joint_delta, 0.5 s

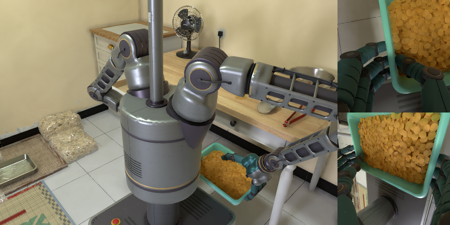R joints 68 73 18 119 28 -1 -1, 378 -186 476, 17 60 -78, 7 -80 -60, 202, tips 0 -118 231, 37 118 233, 0 118 233, -37 117 233. L joints 94 107 23 126 -15 -57 -21, 380 120 401, 55 -15 -82, -22 -97 3, 0, tips 0 17 230, 37 -24 238, 0 -8 234, -37 -2 232. Torso joints 18. Camera -660 -755 1491, 59 64 -49, 74 -68 0

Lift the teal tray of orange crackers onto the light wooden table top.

R522473509543508494510491t500500500i500491503m500492503r500493503 L485479496537504498488500t500483492i500519492m500514495r500508497
